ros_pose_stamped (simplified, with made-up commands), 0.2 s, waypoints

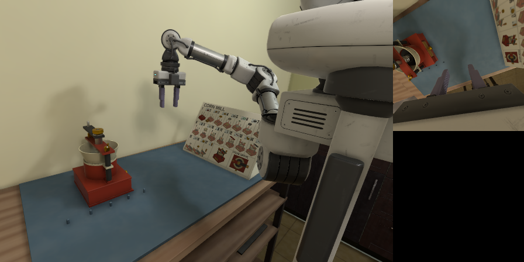R 689 1 1224, 1 0 -100, -23 -97 0, 45. Base. Camera 98 482 1362, 64 -71 -30, -72 -69 7
pose: {position: {x: 0.6887, y: 0.0011, z: 1.2240}, orientation: {x: -0.993, y: 0.116, z: -0.004, w: 0.001}}
gripper: {position: 0.0450}
base: {forward: 0.0000, left: 0.0000, turn_left: 0.000}

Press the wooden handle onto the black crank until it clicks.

pose: {position: {x: 0.6887, y: 0.0009, z: 1.2240}, orientation: {x: -0.993, y: 0.116, z: -0.004, w: 0.001}}
base: {forward: -0.0016, left: -0.0350, turn_left: 0.000}
